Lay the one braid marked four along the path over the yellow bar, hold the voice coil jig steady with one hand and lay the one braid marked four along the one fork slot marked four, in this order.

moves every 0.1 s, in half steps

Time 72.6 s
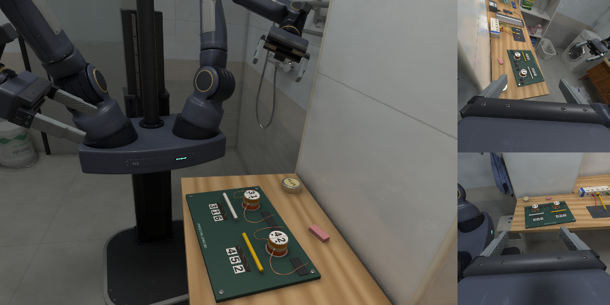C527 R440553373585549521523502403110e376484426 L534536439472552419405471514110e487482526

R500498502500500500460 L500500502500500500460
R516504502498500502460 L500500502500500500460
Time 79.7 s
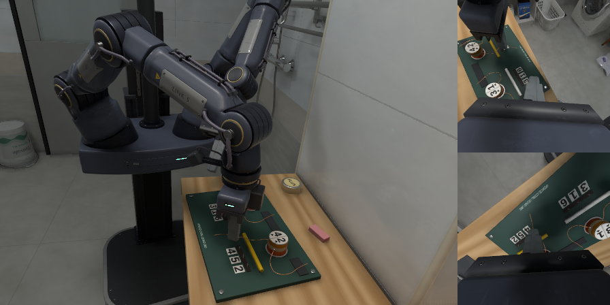C527 R509602357500600500524500597000e450519402 L495588393474574438406495534000e532485479

R496508482500424500500 L468576474506510488500
R498508486500426500500 L470576478506510490500
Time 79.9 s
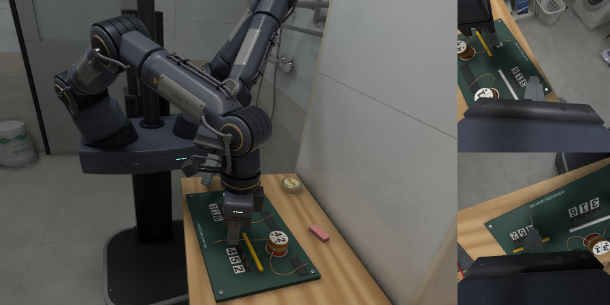C527 R509603355500600500497500600000e449521400 L492596390475577441407498537000e533489469

R498508490500440500500 L478562484506510492500
R498504496500458500500 L486542490504506494500
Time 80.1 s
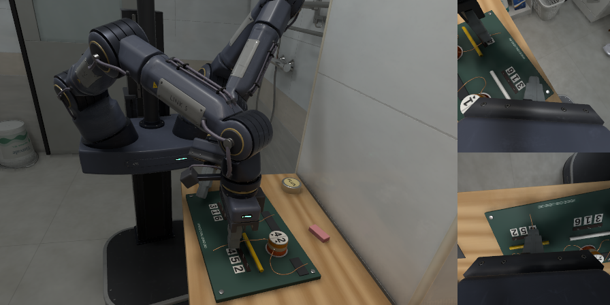C527 R509604354499600500477499597000e449522399 L490602388475579443408499540000e534493460

R498500498500480498500 L492520496
R498498500500492498500
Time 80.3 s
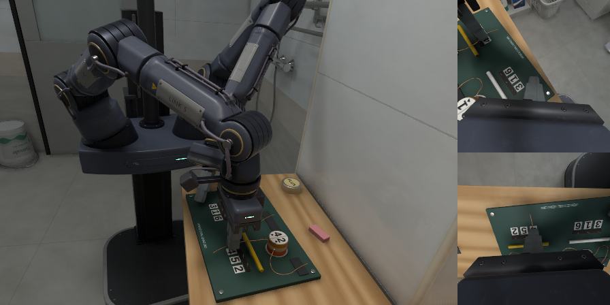C527 R509604354500600500471500596000e448523398 L490604388475579444408500540000e534495457

L498500502500500500500
R498498502
hold
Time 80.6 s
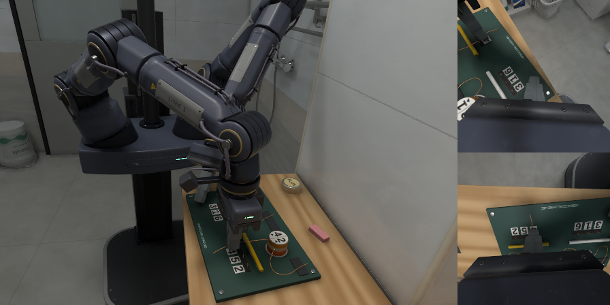C527 R509604354500600500471500596000e448523398 L490604388475579444408500540000e535495456

L500504500
L500510500
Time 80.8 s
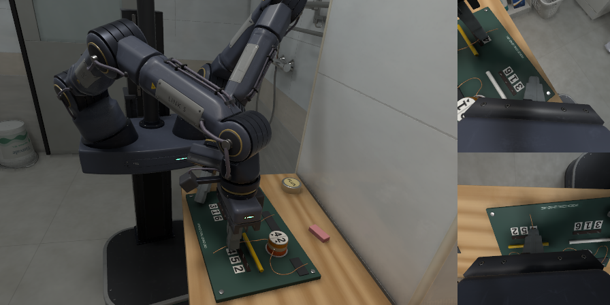C527 R509604354500600500471500596000e448523398 L490605388475579444408500540000e535495456

L500510502
L498506502
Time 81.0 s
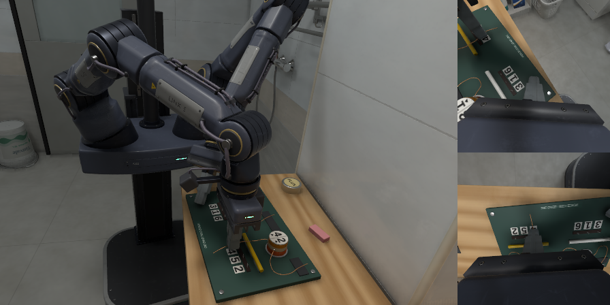C527 R509604354500600500471500596000e448523398 L490606388475579443408500540000e536496456

L498506502
hold
hold
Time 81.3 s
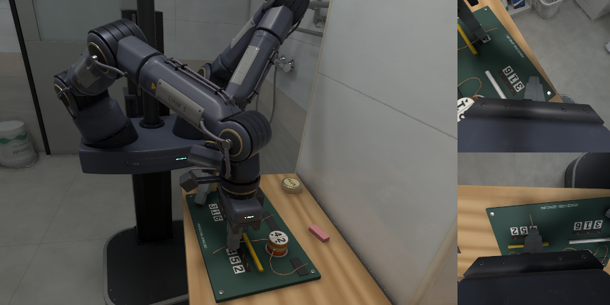C527 R509604354500600500471500596000e448523398 L490606388475579443408500540000e536497455

R496500500 L498508502
R494500500
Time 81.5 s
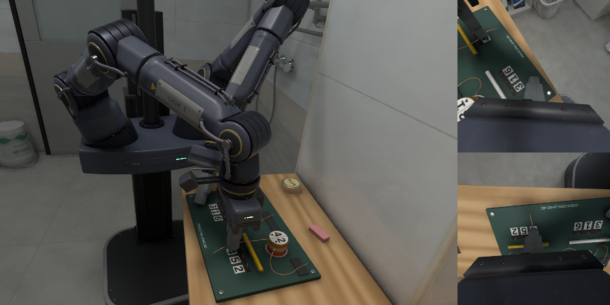C527 R509604354500600500471500596000e448523398 L490606388475578443408500540000e536497455

R494500500 L498506502
hold
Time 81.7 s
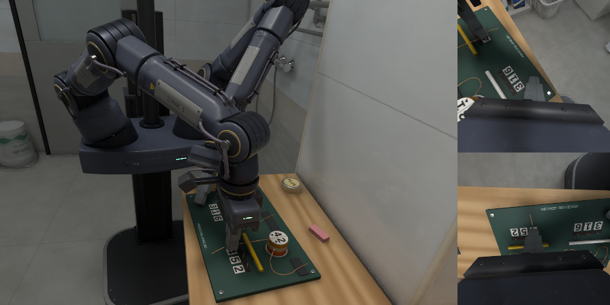C527 R509604354500600500471500596000e448523398 L490606388475578443408500540000e536497456

L498504502
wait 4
R496498502
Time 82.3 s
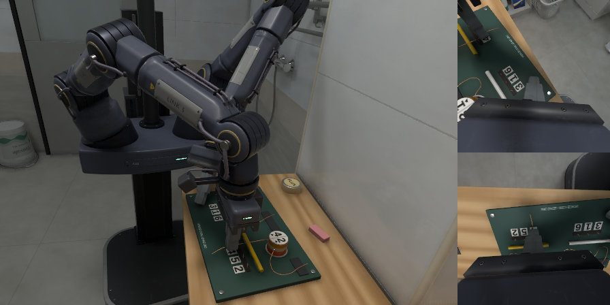C527 R509604354500600500471500596000e448523398 L490606388475579443408500540000e536497456

hold
hold
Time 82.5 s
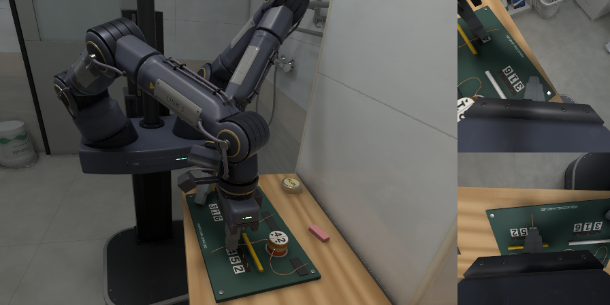C527 R508604354500600500471500596000e448522398 L490606388475579443408500540000e536497456

R498498500 L498506502
hold
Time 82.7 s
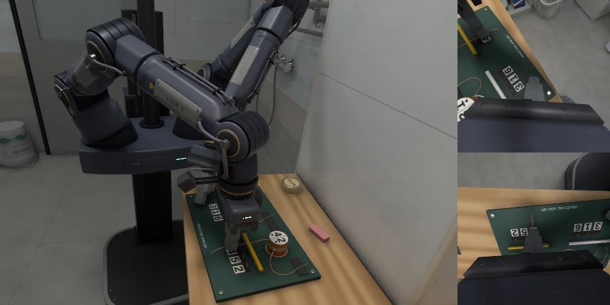C527 R508604354500600500471500596000e448522398 L490606388475579443408500540000e536497455

hold
L498504502
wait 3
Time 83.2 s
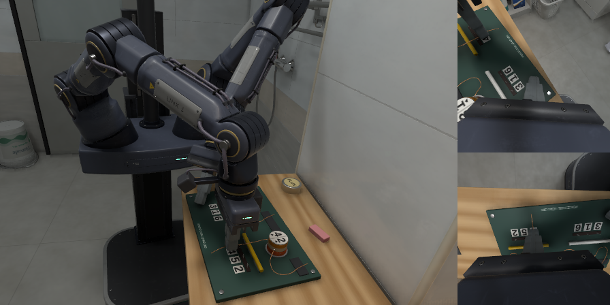C527 R508604354500600500471500596000e448522398 L490606388475579443408500540000e536497456

R498500502498500500500
L498506502
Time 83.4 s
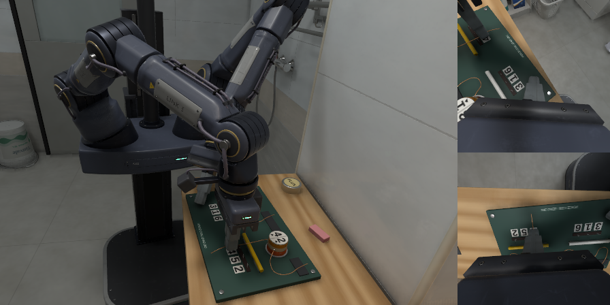C527 R508604354500600500471500596000e448522398 L490606388475579443408500540000e536497456

R498502502
R498502500
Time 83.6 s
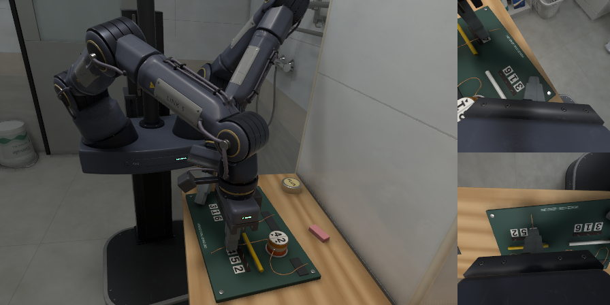C527 R508604354500600500471500596000e448522398 L490606388475579443408500540000e536497455

R498504500 L498504502
R500504500
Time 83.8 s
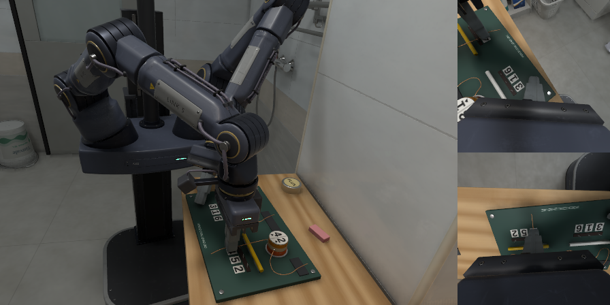C527 R508605353500600500471500596000e448522398 L490606388475579443408500540000e536497456

R500506502
R500506502
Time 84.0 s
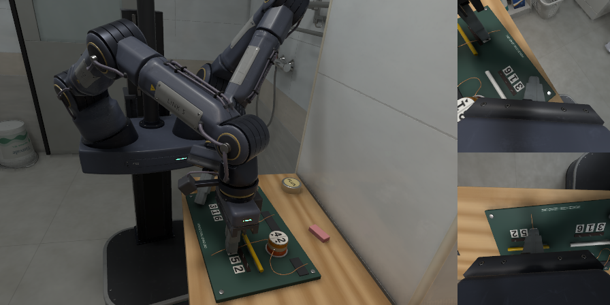C527 R508606354500600500471500596000e448523398 L490606388475579443408500540000e536497456

hold
L498506502
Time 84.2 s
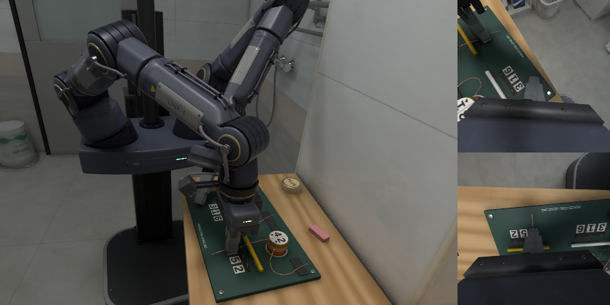C527 R509606354500600500471500596000e448523398 L490606388475579443408500540000e536497456

R498498502
hold
R498498502500498500510 L498504502
R498498502500498500508
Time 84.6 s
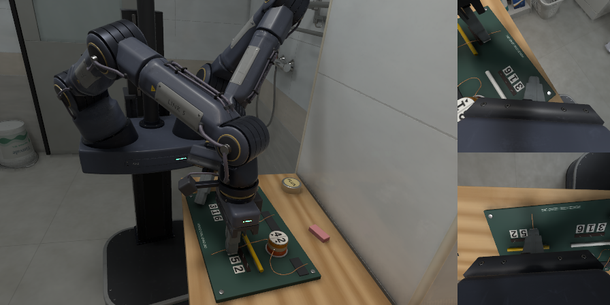C527 R509606354500600500471500596000e448523398 L490606388475579443408500540000e536497456

hold
hold
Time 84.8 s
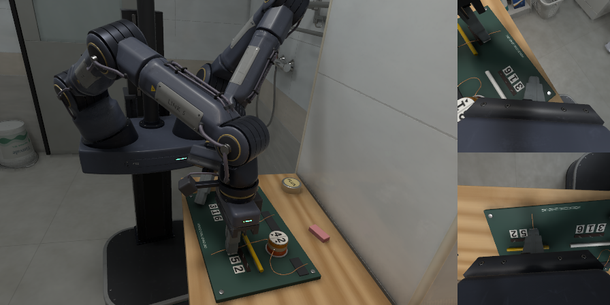C527 R509606354500600500471500596001e448523398 L490606388475579443408500540000e536497456

L498506502
hold
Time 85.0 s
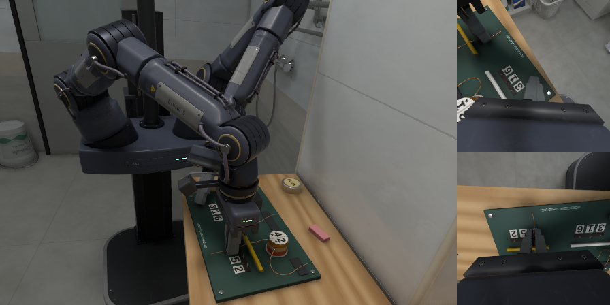C527 R509606354500600500471500596006e448523398 L490606388475579443408500540000e536497455

R498498500
R498488500 L498504502
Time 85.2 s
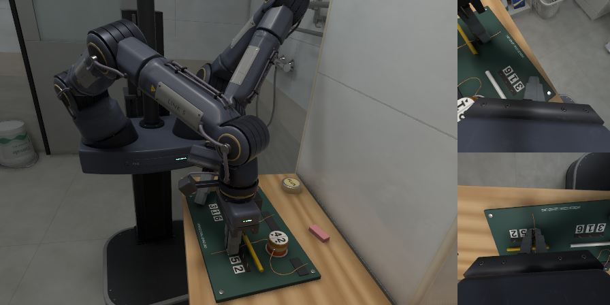C527 R508606354500600500471500596006e448523398 L490606388475579443408500540000e536497455

R498478502500496500500
R500476502500472500500
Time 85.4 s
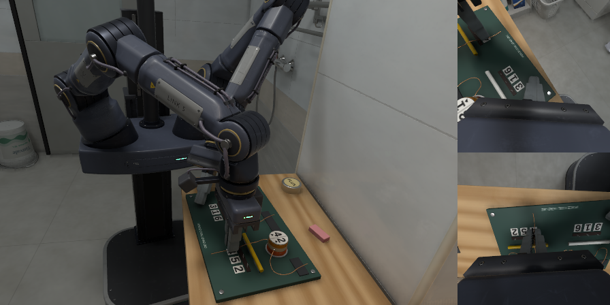C527 R509603354500600500468500595006e448522398 L490606388475579443408500540000e536497456

R502484502500442500500
R504492502500416500500 L498506502
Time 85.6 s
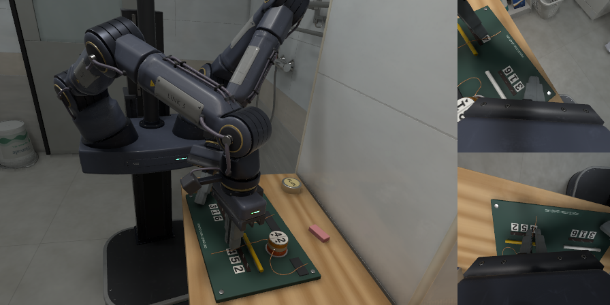C527 R509602354500600500446500584006e447522398 L490606388475579443408500540000e536497456

R506494504500402500500
R508496504500398500500
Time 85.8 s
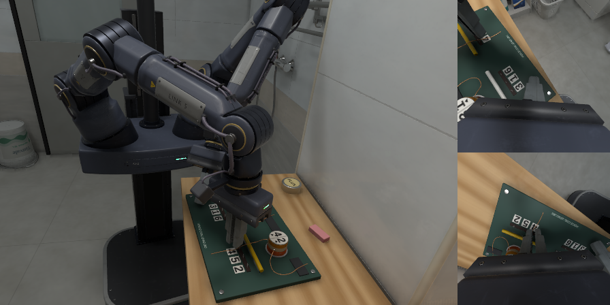C527 R510602354500600500420500560006e447523397 L490606388475579443408500540000e536497456

R510498504500396500500
R510500504500394500500 L498504502
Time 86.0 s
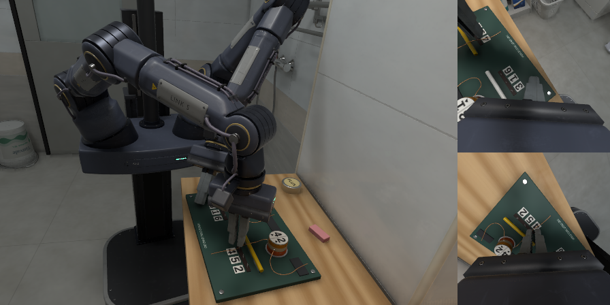C527 R511602354500600500404500527006e447524396 L490606388475579443408500540000e536497456

R508504504500400500500
R504506504500416500500
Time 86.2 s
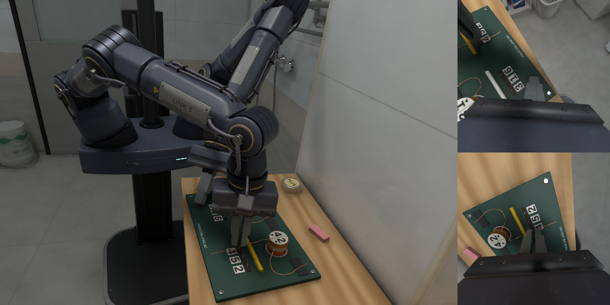C527 R512602355500600500400500493006e447526395 L490606388475579443408500540000e536497456

R502504502500438498500
R500502500500464498500
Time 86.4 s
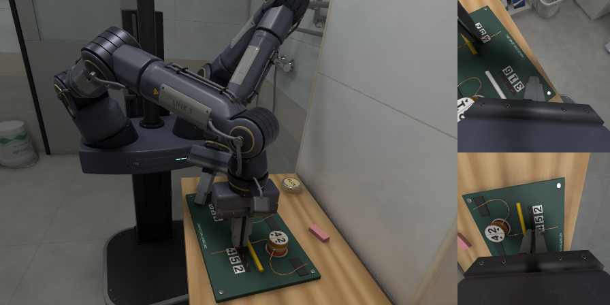C527 R512603355500600500404500474006e447527395 L490606388475579443408500540000e536497456

hold
L498506502
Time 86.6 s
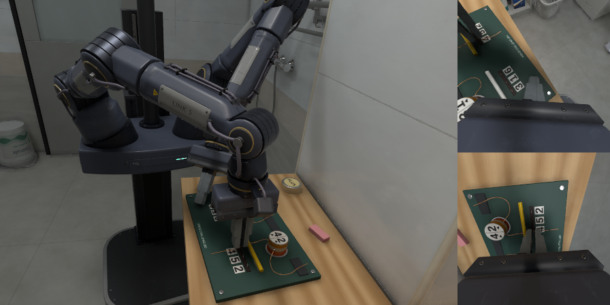C527 R512603355500600500404500471006e447527394 L490606388475579443408500540000e536497456

hold
hold
R498504502
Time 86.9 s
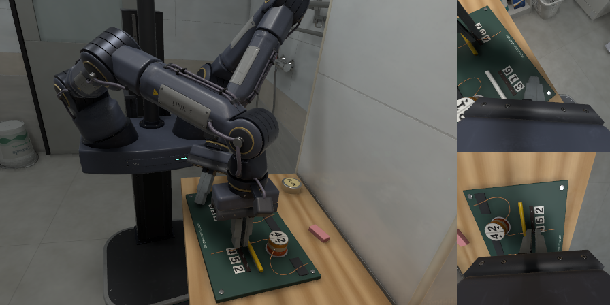C527 R512603355500600500404500471006e447527394 L490606388475579443408500540000e536497455

R500508502 L498504502
R500510502
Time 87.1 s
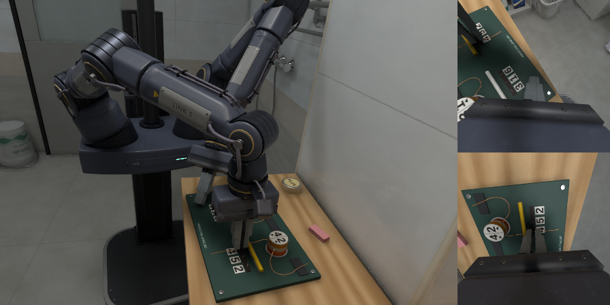C527 R513604355500600500404500471006e447528394 L490606388475579443408500540000e536497456

R498508502
hold
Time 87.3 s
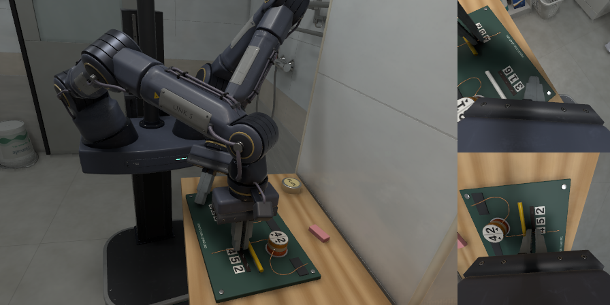C527 R513605355500600500404500471006e447528394 L490606388475579443408500540000e536497456

R498498500
R500486500 L498506502
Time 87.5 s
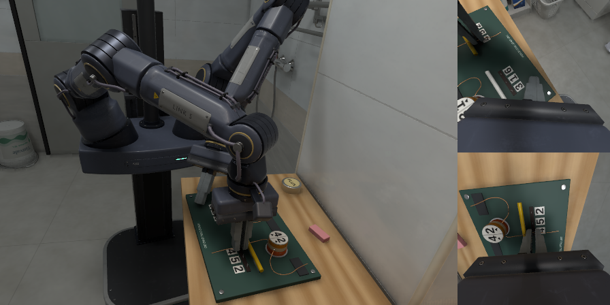C527 R513605355500600500404500471006e447528394 L490606388475579443408500540000e536497456

R500474502
R498456502
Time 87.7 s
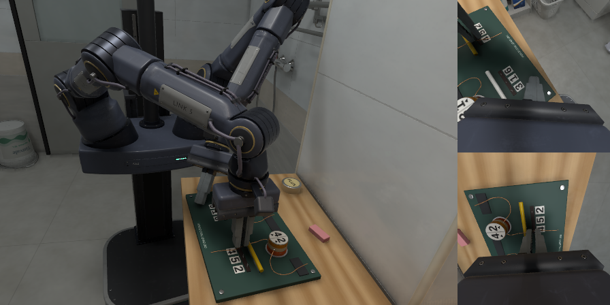C527 R513602355500600500404500471006e447527394 L490606388475579443408500540000e536497456

R498448502
R498460502
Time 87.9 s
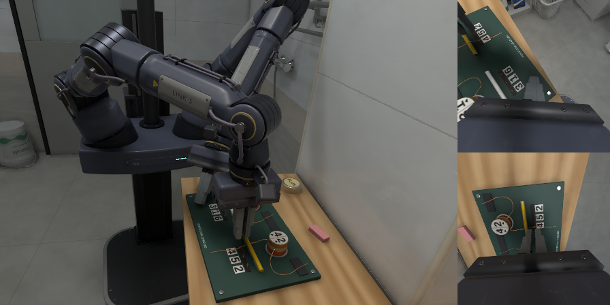C527 R513596355501600500404501471006e446525395 L490606388475579443408500540000e536497455

L498504502
hold
L498506502
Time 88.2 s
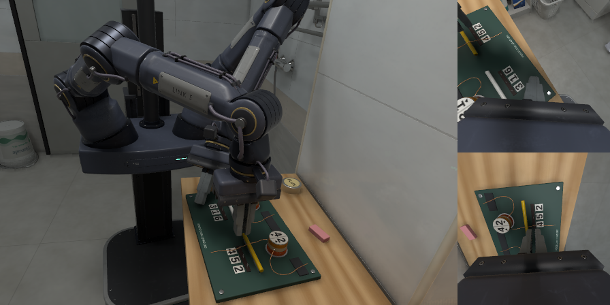C527 R513596355500600500404501471006e446525396 L490606388475579443408500540000e536497456

R498498500498500500540 L498502504502502500540
R498488498492500494540 L500492510502502500540
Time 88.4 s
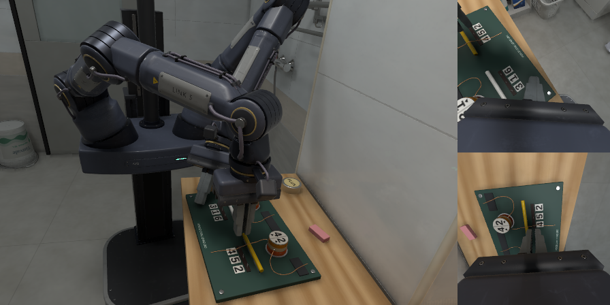C527 R513596355500600500404500471006e446524396 L490606388475579444409500541000e536497456

R498476494486500484540 L502476520502500500540
R496460490478500474540 L506458532500500498540
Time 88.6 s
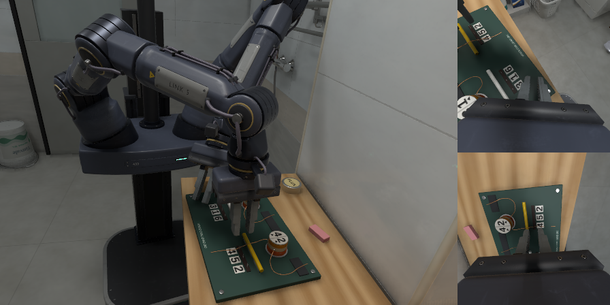C527 R513594354505600495404504471024e443520396 L490604390475579444409500541022e535494458

R492454484472500468540 L510448538500500498540
R484448476468500466540 L518448544500500500540
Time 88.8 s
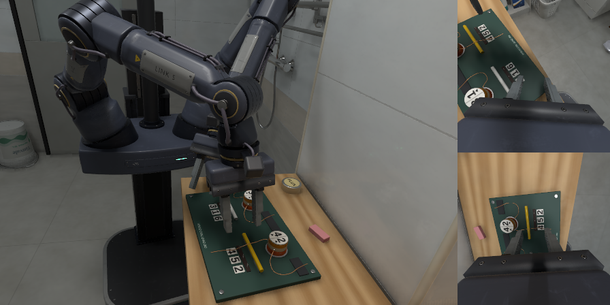C527 R512589352516598486405511470051e436512397 L492599393475579444409500541051e532489465

R476448472468500464540 L522450548500500500540
R468448464470500464540 L528454550500500500540
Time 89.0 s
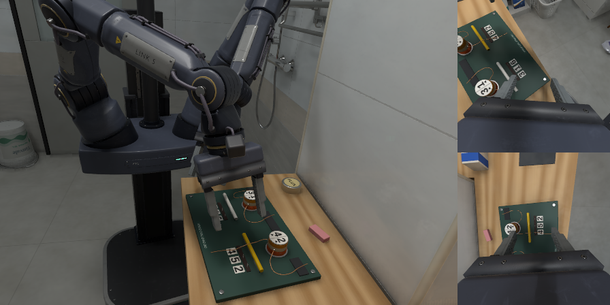C527 R510584349528593474407519469080e428505399 L494593398475579444409500541079e529485474

R464452462472500466530 L526458546500500500531
R464460466476500472500 L524468538
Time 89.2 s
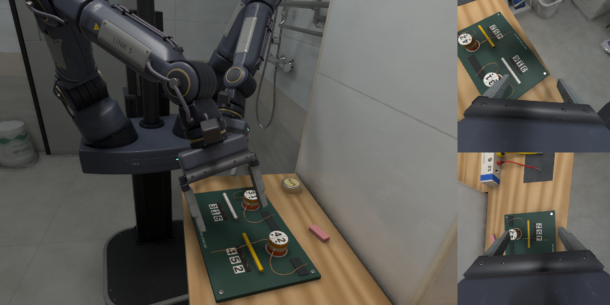C527 R507579345538586466410527466109e420499401 L497589403475579444409500541108e525482483

R472470476482500480500 L516480528
R484484486 L510490516
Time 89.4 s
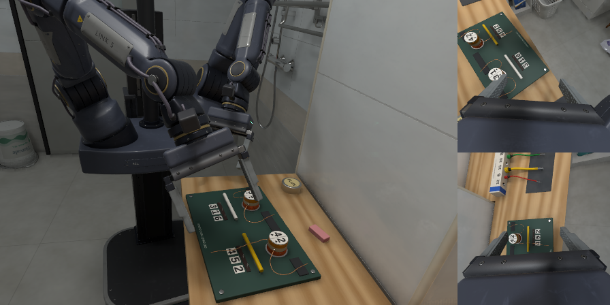C527 R504576343545580460412531464110e416497402 L499587406475579444409500541110e524481489

hold
L500500502
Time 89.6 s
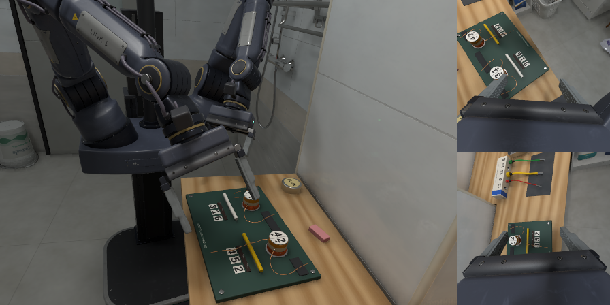C527 R503575342546579459412532464110e415496402 L499586407475579444409500541110e523480490

hold
hold
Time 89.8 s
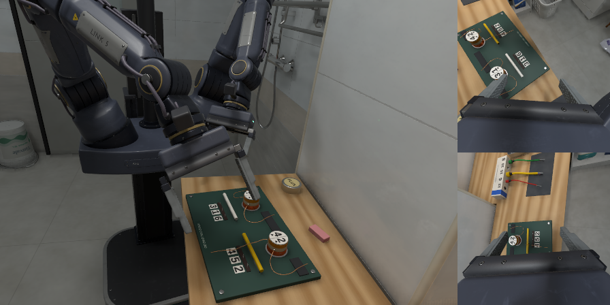C527 R503575342546579459412532464110e415496402 L499586407475579444409500541110e523480490

hold
hold
